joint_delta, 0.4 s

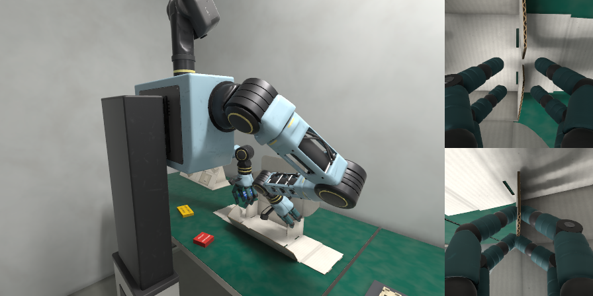R joints 43 33 -91 107 7 -86 16, 433 -128 888, 56 -22 -80, 36 93 0, 0, tips 18 -6 129, 19 6 130, -19 1 126, -19 -8 130. L joints 47 33 -78 104 52 -87 -20, 383 86 914, 0 0 -100, -1 100 0, 32, tips 19 24 130, 19 -24 130, -19 -22 130, -19 22 130. Torso joints 845. Base. Camera -298 -567 1337, 64 75 -19, 76 -65 -2

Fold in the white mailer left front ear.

R499498503484519514490500t500521486i500466474m500473482r500535475 L474482481441470551482496t500498501i500501501m500499501r500501501 B500500500
